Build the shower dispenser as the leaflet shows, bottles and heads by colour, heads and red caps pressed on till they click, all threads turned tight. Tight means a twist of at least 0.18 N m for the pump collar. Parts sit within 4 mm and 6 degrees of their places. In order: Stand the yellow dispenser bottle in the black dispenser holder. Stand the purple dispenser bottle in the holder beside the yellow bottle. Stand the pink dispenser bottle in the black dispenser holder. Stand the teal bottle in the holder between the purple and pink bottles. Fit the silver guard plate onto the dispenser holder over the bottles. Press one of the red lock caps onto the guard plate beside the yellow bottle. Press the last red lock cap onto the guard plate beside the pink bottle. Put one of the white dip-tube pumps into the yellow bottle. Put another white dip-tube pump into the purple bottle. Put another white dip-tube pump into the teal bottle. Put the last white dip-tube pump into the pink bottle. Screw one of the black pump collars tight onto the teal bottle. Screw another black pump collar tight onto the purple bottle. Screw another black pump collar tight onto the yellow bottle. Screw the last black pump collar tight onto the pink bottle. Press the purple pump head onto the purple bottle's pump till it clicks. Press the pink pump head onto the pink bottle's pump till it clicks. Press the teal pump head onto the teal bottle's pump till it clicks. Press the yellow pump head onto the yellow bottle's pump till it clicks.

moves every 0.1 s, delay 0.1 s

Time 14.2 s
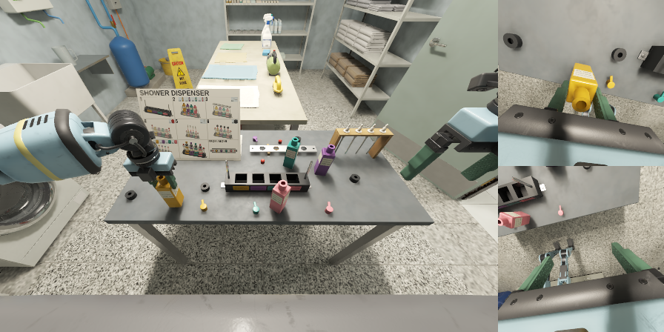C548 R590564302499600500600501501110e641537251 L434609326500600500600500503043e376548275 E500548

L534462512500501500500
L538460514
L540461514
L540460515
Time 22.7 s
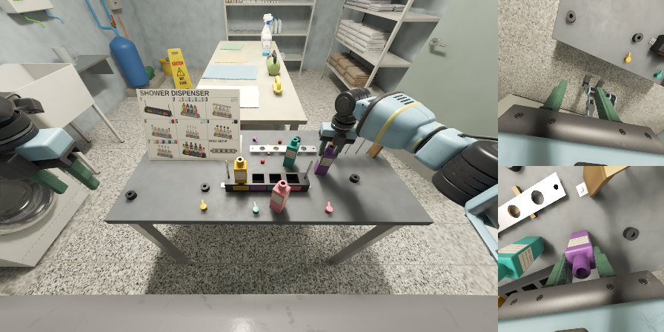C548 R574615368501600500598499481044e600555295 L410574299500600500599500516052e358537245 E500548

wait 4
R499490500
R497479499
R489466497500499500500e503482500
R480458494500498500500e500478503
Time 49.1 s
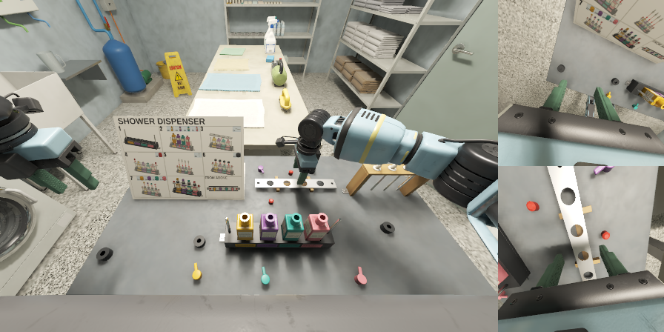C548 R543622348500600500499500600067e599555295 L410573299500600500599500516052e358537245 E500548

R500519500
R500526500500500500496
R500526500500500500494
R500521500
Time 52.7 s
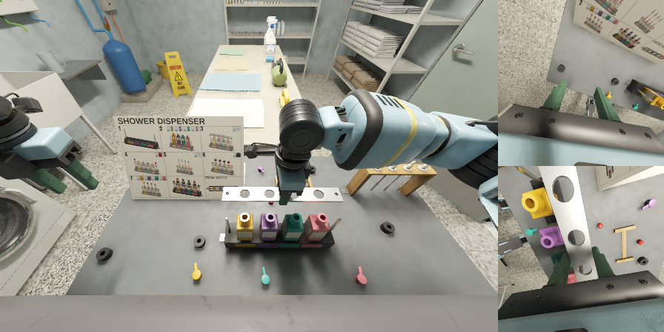C548 R520597310500600500499500600042e597544297 L410573299500600500599500516052e358537245 E500548

hold
hold
hold
R500500492e502496499
R501500482
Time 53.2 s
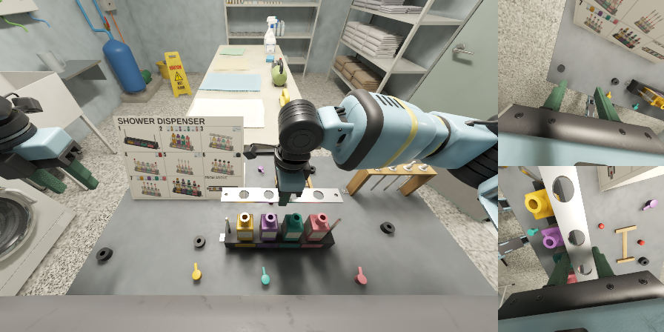C548 R520597310500600500499500600042e597544297 L410573299500600500599500516052e358537245 E500548

R501501475
R501502473
R501503479
R501505487
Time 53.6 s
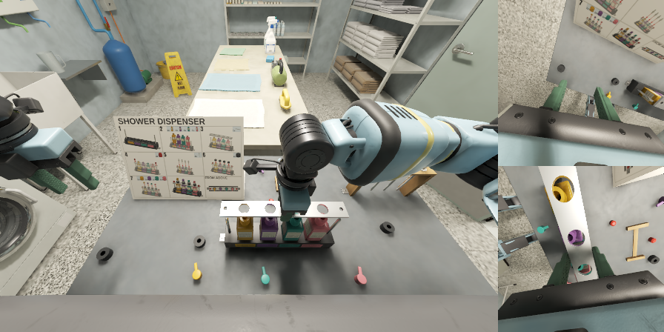C548 R520598299500600500499500600042e598544297 L410574299500600500599500516052e358537245 E500548

R500509493
R500511498
R500510500
R500508500
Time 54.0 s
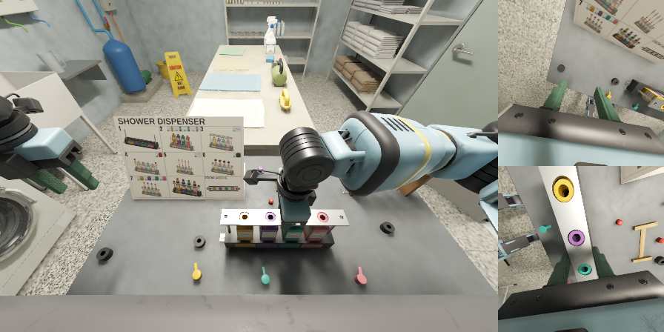C548 R521602297500600500499500600042e598546296 L410574299500600500599500516052e358537245 E500548

hold
R500501500
hold
hold
R500504500
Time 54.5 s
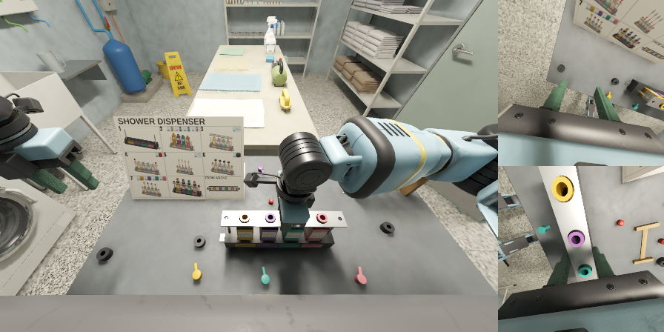C548 R521604297500600500499500600042e598547296 L410574299500600500599500516052e358537245 E500548

R500508500
R500508500
R500506501
R500503500
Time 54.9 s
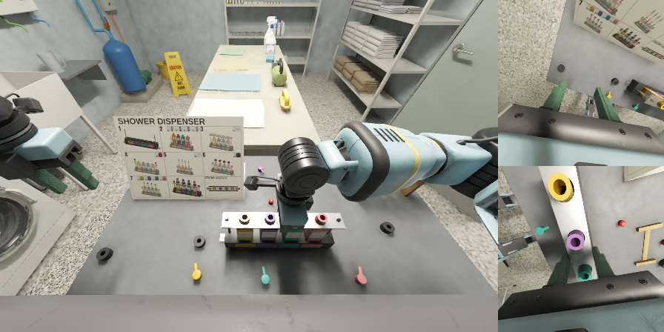C548 R521607297500600500499500600042e598549296 L410574299500600500599500516052e358537245 E500548

hold
hold
R500501500500500500511
hold
hold
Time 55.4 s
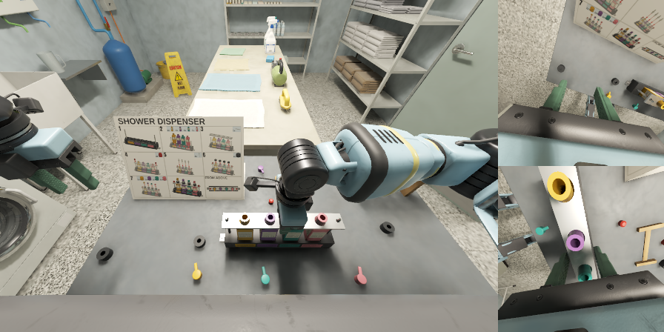C548 R521607297500600500499500600053e598550296 L410574299500600500599500516052e358537245 E500548

hold
R500495500
R500485500
R499475506500498500500e498482502
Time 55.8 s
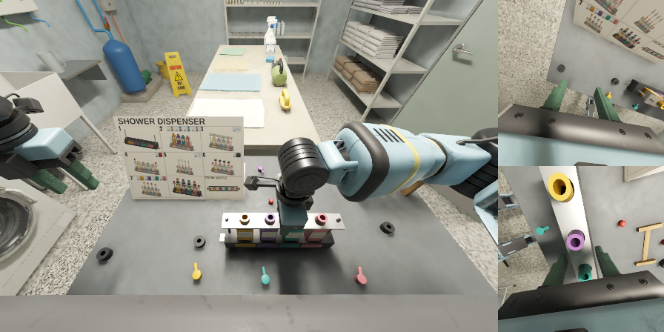C548 R521606297500600500499500600053e598549296 L410574299500600500599500516052e358537245 E500548

R498468516500493500497
R498477529500488500500
R498497542500483500496
R498522544500482500495
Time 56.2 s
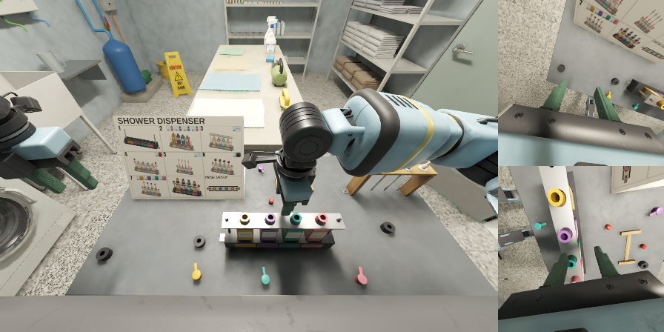C548 R520595306500600500486500599046e598542297 L410573299500600500599500516052e359537245 E500548

R498541537500485500500
R498549528500488499500e490522503
R498548524501490500500e490520502
R499542521501492500500
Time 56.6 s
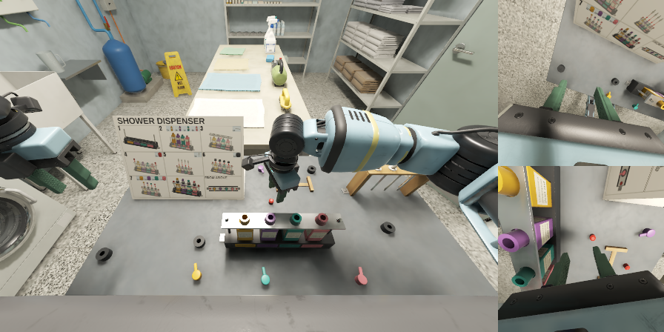C548 R519612321500600499464501593045e593550298 L410573299500600500599500516052e358537245 E500548

R500535517501493500500
R499526512501495500500
R499516508501497500500
R500508504
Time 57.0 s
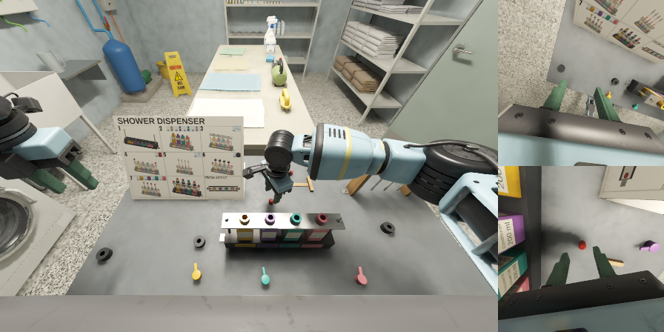C548 R518626328500600500456500590045e589557299 L410573299500600500599500516052e358537245 E500548

R500504501
hold
hold
hold
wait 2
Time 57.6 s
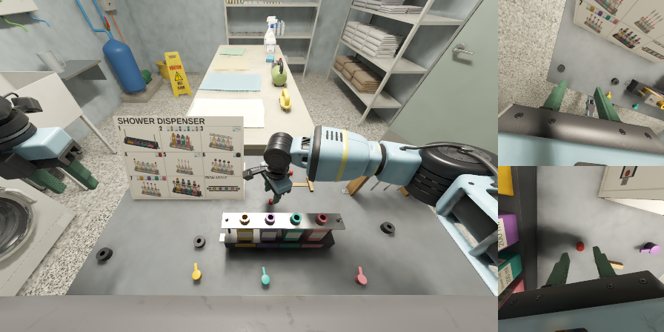C548 R518627328500600500455500590045e588558299 L410573299500600500599500516052e358537245 E500548

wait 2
R500507500500500500495
R501516500500500500490
R501521500
R501521500
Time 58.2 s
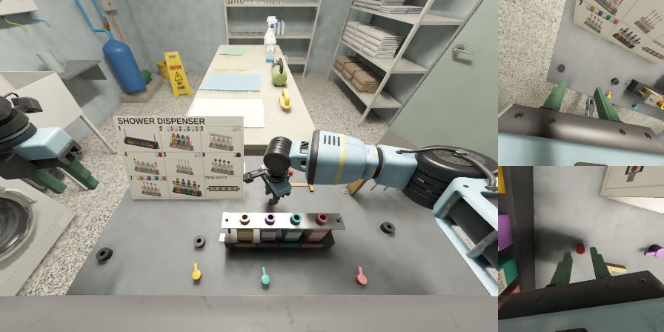C548 R518632328500600500455500590035e588560299 L410573299500600500599500516052e358537245 E500548

R500517499
R500511500
hold
R500501500500500500497
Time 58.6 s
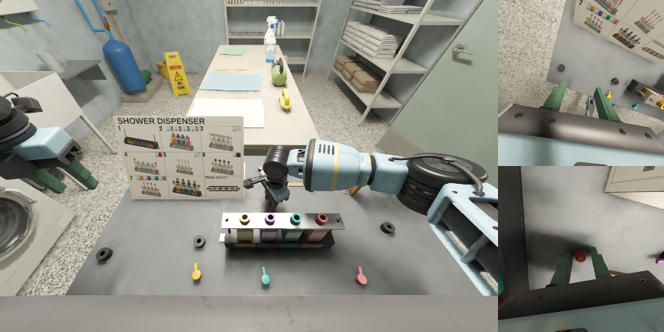C548 R518638328500600500455500590035e587564298 L410573299500600500599500516052e358537245 E500548

hold
R500500500500500500469
hold
hold
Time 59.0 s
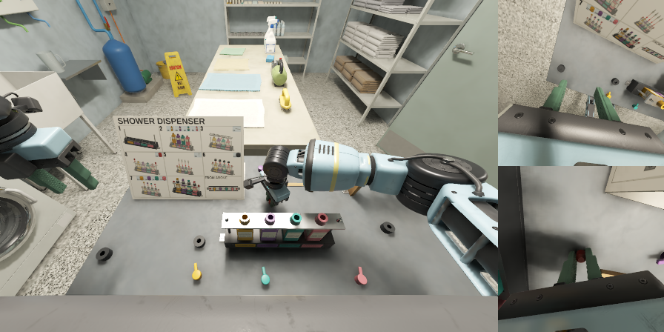C548 R518638328500600500455500590017e587564298 L410573299500600500599500516052e358537245 E500548

hold
hold
R500490500
R500478499e503485502
R498464498500499500500
